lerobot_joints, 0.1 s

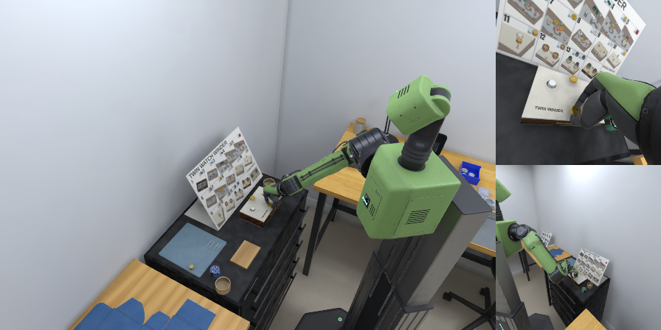R joints -31 45 109 -69 89, 296 -452 949, -1 -1 -100, 46 -89 0, 10, tips 15 29 124, 16 62 126, 7 44 69, -10 42 61. Torso joints 926. Base. Camera 602 623 2147, -14 -74 -66, -99 17 2
{"j1.pos": -30.6, "j2.pos": 44.8, "j3.pos": 108.9, "j4.pos": -69.0, "j5.pos": 89.0, "grip.pos": 10, "thumb_x.pos": 14.9, "thumb_y.pos": 28.8, "thumb_z.pos": 124.2, "index_x.pos": 15.6, "index_y.pos": 62.3, "index_z.pos": 125.9, "middle_x.pos": 6.6, "middle_y.pos": 44.4, "middle_z.pos": 69.3, "ring_x.pos": -9.8, "ring_y.pos": 42.1, "ring_z.pos": 61.2, "t1.pos": 925.9, "forward.pos": 0.0, "left.pos": 0.0, "turn_left.pos": 0.0}

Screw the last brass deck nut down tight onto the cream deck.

{"j1.pos": -30.5, "j2.pos": 44.8, "j3.pos": 109.0, "j4.pos": -69.1, "j5.pos": 89.0, "grip.pos": 16, "thumb_x.pos": 14.2, "thumb_y.pos": 24.7, "thumb_z.pos": 124.2, "index_x.pos": 15.3, "index_y.pos": 67.4, "index_z.pos": 126.0, "middle_x.pos": 6.5, "middle_y.pos": 44.3, "middle_z.pos": 69.3, "ring_x.pos": -9.8, "ring_y.pos": 42.1, "ring_z.pos": 60.8, "t1.pos": 926.0, "forward.pos": 0.0, "left.pos": 0.0, "turn_left.pos": 0.0}
